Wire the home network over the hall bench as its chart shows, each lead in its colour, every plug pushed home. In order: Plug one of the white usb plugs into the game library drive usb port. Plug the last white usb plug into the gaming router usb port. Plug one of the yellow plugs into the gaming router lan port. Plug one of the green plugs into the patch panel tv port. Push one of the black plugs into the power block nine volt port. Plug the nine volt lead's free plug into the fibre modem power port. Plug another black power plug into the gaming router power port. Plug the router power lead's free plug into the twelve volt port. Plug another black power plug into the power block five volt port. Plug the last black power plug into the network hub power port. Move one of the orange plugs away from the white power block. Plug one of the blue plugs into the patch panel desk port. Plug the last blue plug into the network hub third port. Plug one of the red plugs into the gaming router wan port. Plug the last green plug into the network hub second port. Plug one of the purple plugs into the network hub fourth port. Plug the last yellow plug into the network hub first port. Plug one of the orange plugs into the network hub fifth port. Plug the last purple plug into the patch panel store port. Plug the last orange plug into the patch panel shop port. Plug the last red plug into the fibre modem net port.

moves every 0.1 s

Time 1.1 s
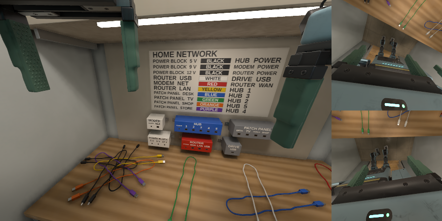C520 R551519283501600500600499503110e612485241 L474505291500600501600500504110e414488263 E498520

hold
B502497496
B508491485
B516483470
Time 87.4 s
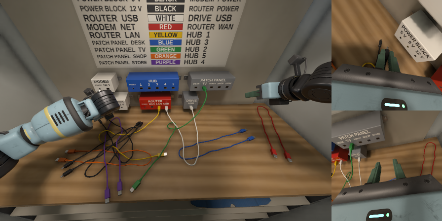C540 R589566356492564576599500511034e641534254 L423597362454571554576500565011e390567284 E500540

L511493498501532500500
L511495497500532500500
L510494498501530500500
L509497500501526500500
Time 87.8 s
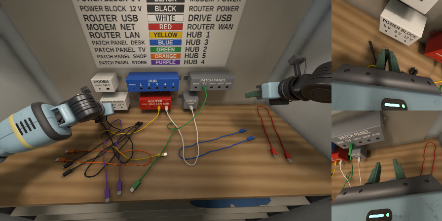C540 R589565356492564576599500511034e641534254 L427595361480571568596500529011e379565274 E500540

L507505509501520500500
L505512518500515500500
L503516521500508500500
L501515520
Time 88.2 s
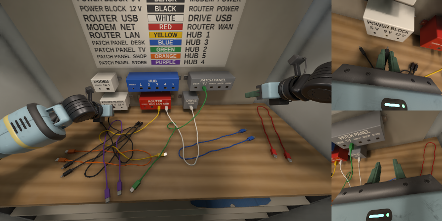C540 R589566356492564576599500511034e641534254 L430599367499570571600500501011e378566273 E500540

L500512516500500500500
L500509512
L500505506
hold
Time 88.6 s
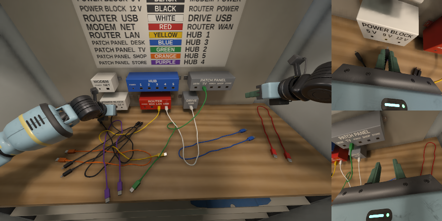C540 R589566356492564576599500511034e641534254 L430603372499570571600500501011e381568275 E500540

L500500500
hold
hold
hold
L499500501
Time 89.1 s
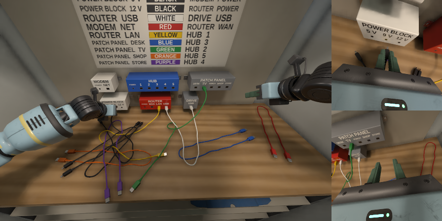C540 R589566356492564576599500511034e641534254 L430603372499570571600500501011e381568275 E500540

L498499502
L496498503
L496498504500500499500e499495501
L496499504
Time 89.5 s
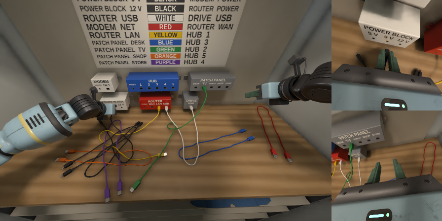C540 R589566356492564576599500511034e641534254 L428603373500571571600500501011e380567275 E500540

L497499505
L498500505
L500500506
L501500506
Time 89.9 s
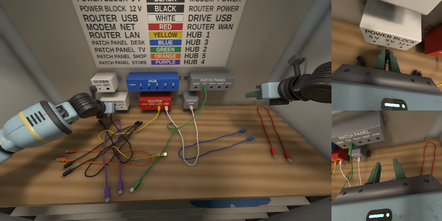C540 R589566356492564576599500511034e641534254 L428602376500571571600499501011e381567276 E500540

L500500506
L499500505
L500500505
L500499506
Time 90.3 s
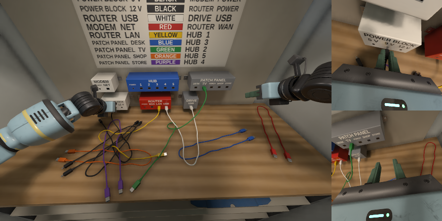C540 R589565356492564576599500511034e641534254 L427602378500571571600499501011e382567277 E500540

L500499507
L500500509
L500500510
L500500511
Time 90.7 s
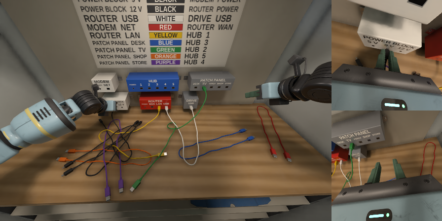C540 R589565356492564576599500511034e641534255 L427602380500571570600499501011e384567279 E500540

L500500511
L500501501500500500500
L500500501
hold
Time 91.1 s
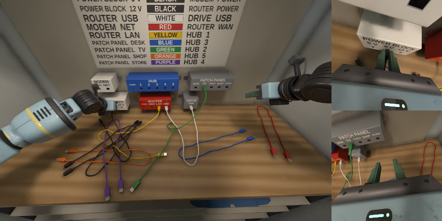C540 R589566356492564576599500511034e641534254 L427602379499572570600500501011e384567279 E500540

L501500502501501500500
hold
hold
L500501501500500500500
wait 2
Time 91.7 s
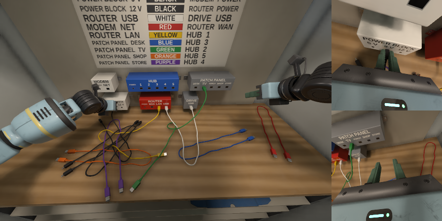C540 R589566356492564576599500511034e641534254 L427602379499571570600500501011e384567279 E500540

hold
L500500500
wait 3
L500500500500500500512
hold
hold
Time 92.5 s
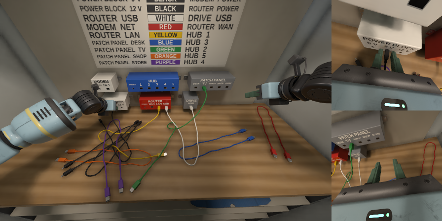C540 R589566356492564576599500511034e641534254 L427602379499571570600500501023e384567279 E500540

hold
hold
L500495496
L500486488501500500505
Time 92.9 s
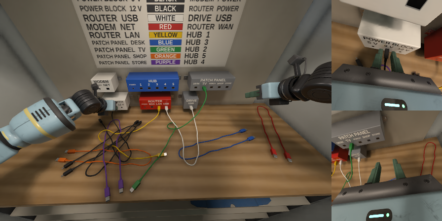C540 R589566356492564576599500511034e641534254 L427601378499571570600500501023e383567278 E500540

L498478479501498500500
L495475471500493500506
L491483474499484500500
L486499484499475500500
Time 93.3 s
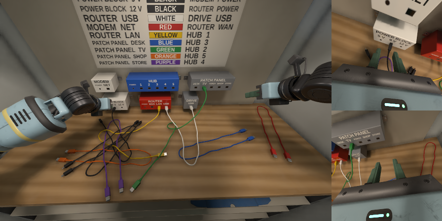C540 R589565356492564576599500511034e641534254 L425593368488571570598499518034e379564275 E500540

L484512491499469500500e513506511
L482515492499467500500e516506514
L482515494499471500500
L483518497499476500500
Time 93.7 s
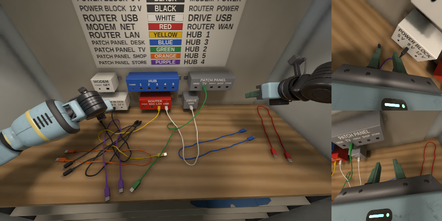C540 R589566356492564576599500511034e641534254 L417599365460571558582499558034e384567279 E500540

L485518502499484501500
L488518507500493501500
L492513508
L497505504500500500500
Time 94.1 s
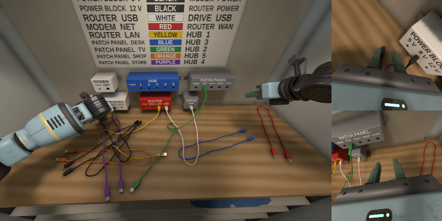C540 R589565356492564576599500511034e641534254 L412605367453571553575500566034e388570281 E500540

L500500501
hold
hold
L499501500
L497507500500499500500
